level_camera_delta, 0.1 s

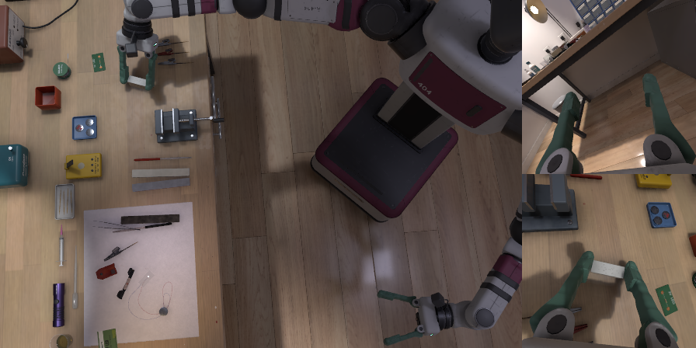R -310 1031 448, -18 75 -63, -96 0 27, 49. L 311 1161 -132, -100 9 -4, -1 31 95, 100. Camera 1822, 0 98 20, 100 0 0

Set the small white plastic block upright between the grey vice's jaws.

R500491501500502500495 L500500500
